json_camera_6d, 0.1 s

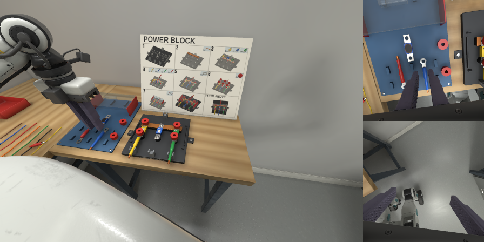R 408 115 139, 0 70 71, 69 52 -51, 128. L -297 16 418, 2 72 69, 99 9 -12, 23. Base. Camera 365, 0 -70 -71
{"right": {"position": [0.408, 0.115, 0.139], "rotation": [0.726, -0.490, 0.482, 0.687, 0.519, -0.508], "gripper": 0.128}, "left": {"position": [-0.297, 0.016, 0.418], "rotation": [0.151, -0.687, 0.711, 0.988, 0.094, -0.119], "gripper": 0.023}, "base": [0.000, 0.000, 0.000]}

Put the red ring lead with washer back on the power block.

{"right": {"position": [0.408, 0.114, 0.139], "rotation": [0.726, -0.490, 0.482, 0.687, 0.519, -0.508], "gripper": 0.128}, "left": {"position": [-0.321, 0.018, 0.421], "rotation": [0.153, -0.692, 0.706, 0.988, 0.106, -0.110], "gripper": 0.023}, "base": [0.000, 0.000, 0.000]}
